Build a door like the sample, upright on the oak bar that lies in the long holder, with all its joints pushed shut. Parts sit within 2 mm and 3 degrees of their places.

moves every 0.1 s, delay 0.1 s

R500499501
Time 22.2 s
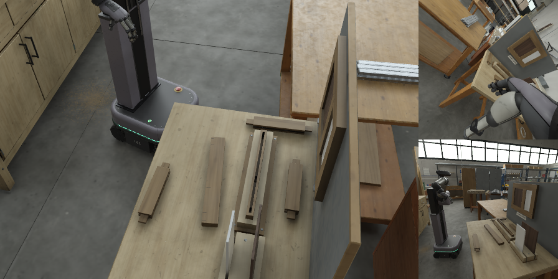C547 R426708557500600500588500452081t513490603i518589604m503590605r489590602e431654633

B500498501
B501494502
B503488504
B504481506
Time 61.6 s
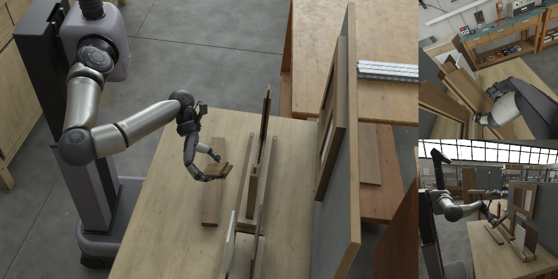C547 R504722424582544463447531421032t512513604i517557605m504557605r489557602e422691416

R553488527469481481500
R549493528472482483500
R542498525476485486500
R533502521481488489500
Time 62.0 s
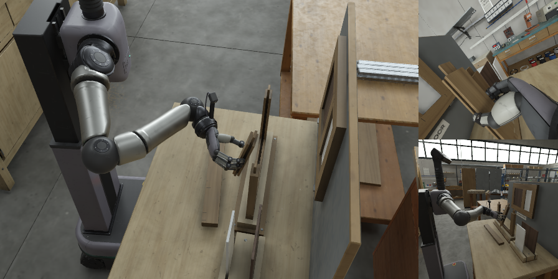C547 R524717434596510474474506404032t511513604i517557605m504557605r489557602e435703420

R523506515486492492500
R513508509492495495500t501518496
R506508505496497498500
R501505502
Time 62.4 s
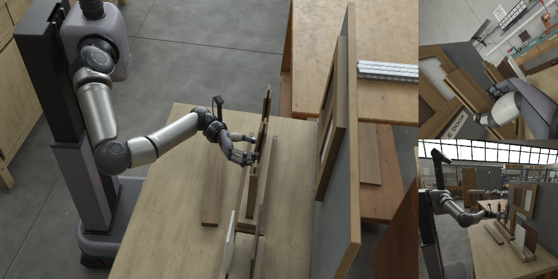C547 R530719438598501481481496402032t512513604i517557605m504557605r489557602e439707422

R500503501
hold
Rt502518497m500496499
hold
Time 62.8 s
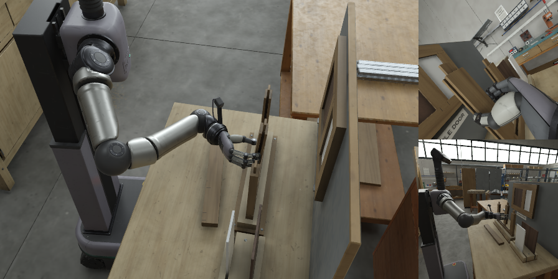C547 R531720438598500482482495402032t512513604i517557605m504557605r489557602e439707422

hold
R499500502500501499500
R499501502500502496500
R500502502500503495500
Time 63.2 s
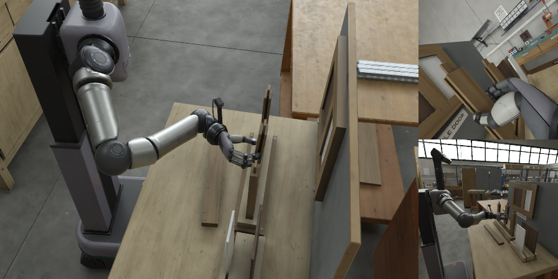C547 R530720438598499481481495402032t513513604i517557605m503557605r489557602e440708422

R500502502500503494500
R500503502500503495500
R499504502
R499505502
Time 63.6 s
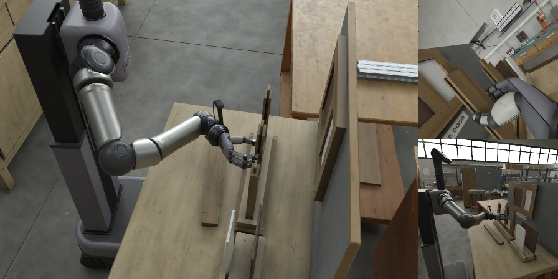C547 R531721438597493477477497403032t513513604i517557605m503557605r489557602e441710424

R499506501
R500506501
R500506501
R500506501
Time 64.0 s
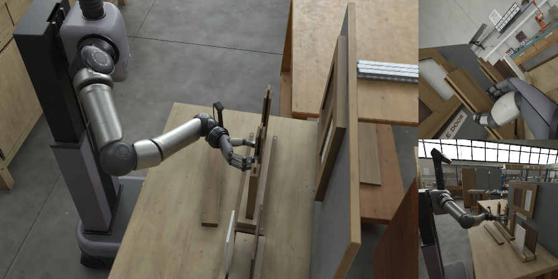C547 R530723438597493477477497403032t513513604i517557605m503557605r489557602e442711424

R500506501
R500506501
R499506502
R499507502
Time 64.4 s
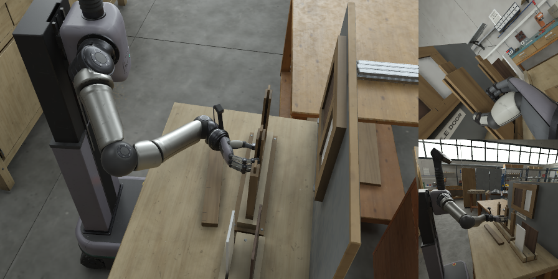C547 R531726438597493477477497403032t512513604i517557605m503557605r489557602e442712424

R500507501
R500506501e498505501
hold
hold
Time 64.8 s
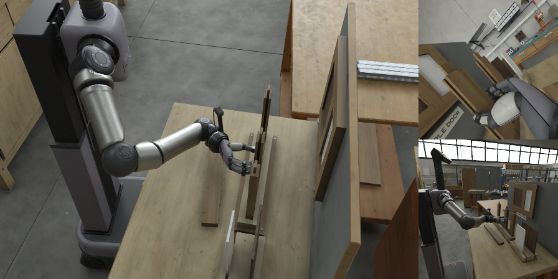C547 R531728438597493477477497403032t512513604i517557605m503557605r489557602e442713425

Ri500490497m500496500r501495498
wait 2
R499500501t501511499i500494499m500498500r500497499
R498500502t500502500i500499500m500500499r500499500
R496500502t500499500i500501500m500501500r500501500
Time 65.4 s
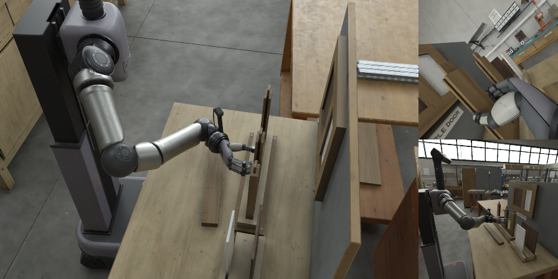C547 R530728438597493477477497403033t513512604i518558606m504557606r490558602e442713425

R493499503t500498500i500502500m500503500r500503500
R488499503t500497500i500503500m500504500r500504500
R483497502499499501500t500495500i499509500m500509500r500508500
R478494497496496503500t500490500i499516500m500514500r500514500
